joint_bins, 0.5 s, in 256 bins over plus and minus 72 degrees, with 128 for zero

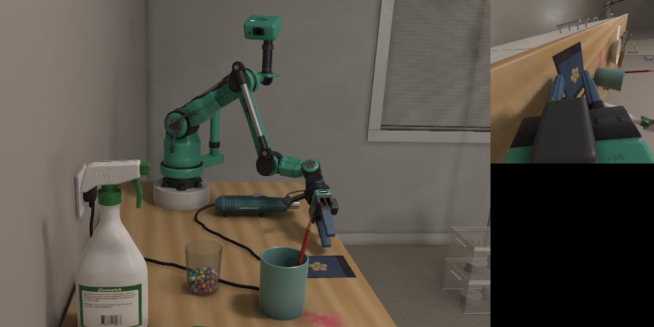R joints -15 54 157 -52 63 -18, 440 -14 39, 62 -56 -54, 38 -39 84, 28. Camera 956 -952 489, -60 75 -27, 78 63 4

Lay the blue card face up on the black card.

122 96 109 126 133 132 255
